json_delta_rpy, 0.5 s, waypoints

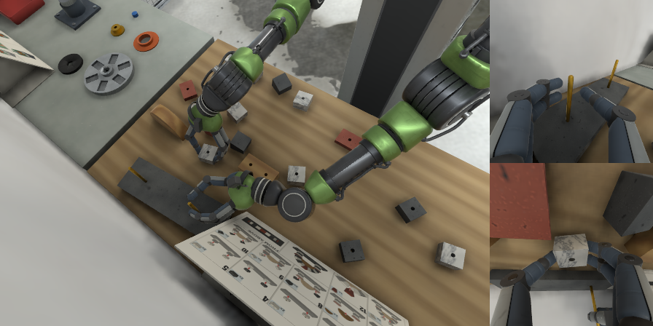R 508 -206 30, 38 16 -91, -38 93 0, 38, tips 0 -27 144, 12 28 146, -12 28 146. L 638 -99 95, 82 -56 -9, -57 -82 -2, 26, tips 0 22 146, 12 -21 147, -12 -21 146. Base. Camera 649 176 739, -23 -36 -91, -66 74 -13

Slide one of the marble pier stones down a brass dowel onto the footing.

{"right": {"position": {"x": 102.6, "y": -47.3, "z": 110.2}, "rotation": {"roll": -0.1, "pitch": 0.2, "yaw": -7.7}, "grip": 0.18, "thumb": {"thumb_x": 0.0, "thumb_y": 21.0, "thumb_z": -7.5}, "index": {"index_x": 0.0, "index_y": -17.3, "index_z": -4.9}, "middle": {"middle_x": 0.0, "middle_y": -17.3, "middle_z": -4.8}}, "left": {"position": {"x": -93.3, "y": -2.7, "z": 24.8}, "rotation": {"roll": 5.4, "pitch": -4.7, "yaw": -6.8}, "grip": 0.45, "thumb": {"thumb_x": 0.0, "thumb_y": 16.7, "thumb_z": -0.2}, "index": {"index_x": 0.0, "index_y": -15.4, "index_z": -0.2}, "middle": {"middle_x": 0.0, "middle_y": -15.4, "middle_z": 0.6}}, "base": {"forward": -0.1, "left": 0.0, "turn_left": 0.0}}
